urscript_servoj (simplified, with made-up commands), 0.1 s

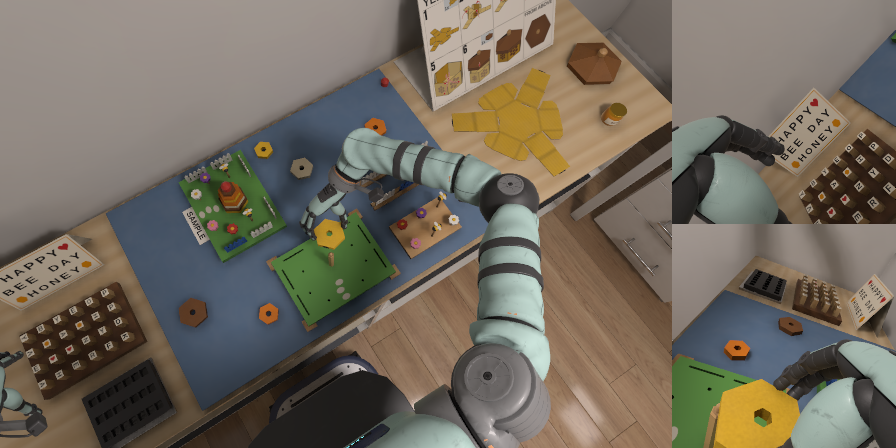R joints 58 59 -71 79 150 -75 -33, 435 -214 149, -40 12 -91, 26 97 1, 55, tips 13 3 105, 20 71 106, 5 71 105. L joints 56 103 -56 128 88 -62 70, 419 353 320, 0 0 -100, -100 0 0, 81, tips 13 10 103, 18 -89 104, 3 -89 105. Torso joints 344. Base. Camera 161 -66 1098, 27 -17 -95, -53 -85 0
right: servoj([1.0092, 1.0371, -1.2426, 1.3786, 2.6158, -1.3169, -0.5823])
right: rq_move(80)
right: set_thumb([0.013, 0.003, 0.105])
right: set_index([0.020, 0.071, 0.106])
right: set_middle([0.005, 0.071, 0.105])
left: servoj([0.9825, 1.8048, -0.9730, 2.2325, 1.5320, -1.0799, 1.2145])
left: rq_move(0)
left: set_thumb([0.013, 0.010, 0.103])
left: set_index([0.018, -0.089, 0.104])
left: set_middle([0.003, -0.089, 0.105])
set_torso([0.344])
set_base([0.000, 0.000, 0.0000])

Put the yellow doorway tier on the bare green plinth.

right: servoj([1.0444, 0.9901, -1.2540, 1.3403, 2.6529, -1.4614, -0.6105])
right: rq_move(127)
right: set_thumb([0.014, 0.017, 0.105])
right: set_index([0.019, 0.065, 0.105])
right: set_middle([0.006, 0.065, 0.104])
left: servoj([0.9819, 1.8055, -0.9732, 2.2328, 1.5319, -1.0787, 1.2140])
set_base([0.000, 0.000, 0.0006])
